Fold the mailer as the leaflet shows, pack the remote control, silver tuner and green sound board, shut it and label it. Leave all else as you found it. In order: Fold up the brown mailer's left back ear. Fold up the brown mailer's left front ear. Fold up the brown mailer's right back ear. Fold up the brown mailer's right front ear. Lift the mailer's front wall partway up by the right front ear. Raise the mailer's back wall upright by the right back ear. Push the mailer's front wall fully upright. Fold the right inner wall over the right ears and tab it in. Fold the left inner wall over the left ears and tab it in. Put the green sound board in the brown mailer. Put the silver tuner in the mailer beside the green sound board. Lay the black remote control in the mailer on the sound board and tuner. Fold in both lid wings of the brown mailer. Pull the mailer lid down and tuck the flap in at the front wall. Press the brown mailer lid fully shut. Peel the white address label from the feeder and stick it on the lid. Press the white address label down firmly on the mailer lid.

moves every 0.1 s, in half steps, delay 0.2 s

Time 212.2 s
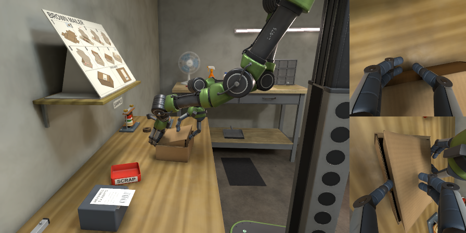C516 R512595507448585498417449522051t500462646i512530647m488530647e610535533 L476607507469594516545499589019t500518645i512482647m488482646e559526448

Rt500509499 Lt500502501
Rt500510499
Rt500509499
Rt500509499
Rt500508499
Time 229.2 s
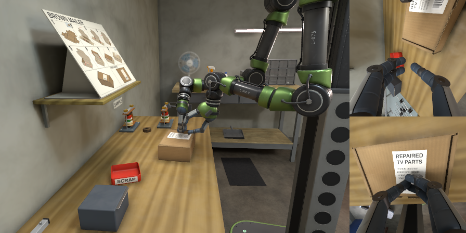C516 R510596517492599488519513597000t500498644i512503646m488505645e605534538 L511580474429571501571571500010t500515645i512487646m488487647e607536424

R515526498t500502499i500497499m500500501 L473490461500484500500
R506522499t500501500i500498500m500501501
R503518499t500500499i500499500
Rt500500499
Rt500501499 L502500501
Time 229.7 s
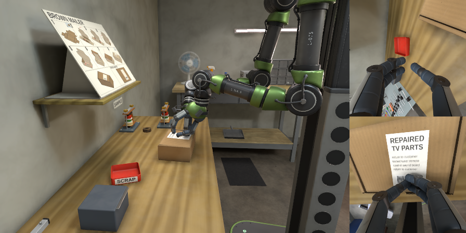C516 R515601516492599488519514597000t500497645i512503646m488505645e608535538 L502577463430571490570570511010t500515645i512487646m488487647e605536427

hold
Rt500504499i500499500m500500501
Rt500507497i500496498m500497499
Rt500510495i500494497m500496498
R503492499t500506497i500497498m500499499 Lt500508500i500491500m500491500
R504464500t500490501i500511501m500512502 Lt500517500i500483500m500482500
R506436506t500478502i500526502m500524502 Lt500520500i500480500m500480500
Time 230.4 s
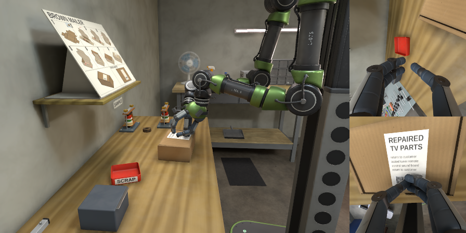C516 R515601516492599488519514597000t500497644i512502645m488504644e608535538 L502578463430571490570571511011t500515645i512487646m488487647e605536427

R505418515t500472502i500530501 Lt500514500m500485500
R510414525t500476501m500521501
R512416534m500513500
R513418539
R512422541i500502500
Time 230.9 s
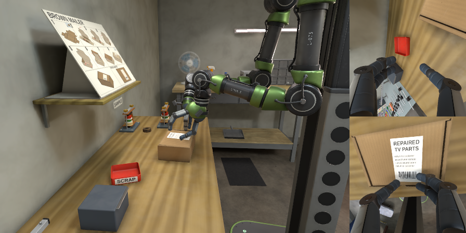C516 R515588519492599488519514597044t500469646i512531647m488529647e610535538 L502577463430571490570571511051t500535646i512466646m488466647e605536427

R511436535m500501500
R508460521
hold
R503494502
hold
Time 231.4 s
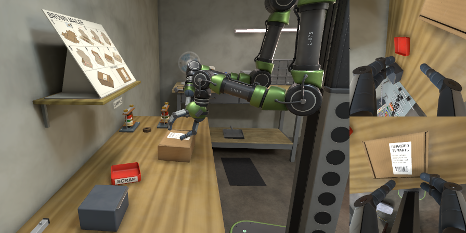C516 R517575526492599488519514597052t500465646i512534647m488534647e610535539 L502578463430571490570571511052t500535646i512466646m488466647e605536427

hold
hold
hold
hold
hold
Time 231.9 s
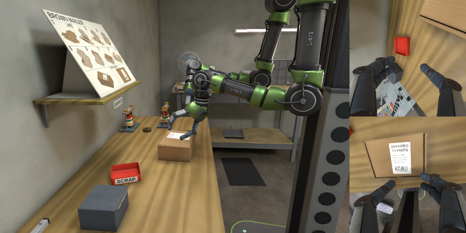C516 R517575526492599488519514597052t500465646i512534647m488534647e610535539 L502578463430571490570571511052t500535646i512466646m488466647e605536427

hold
hold
hold
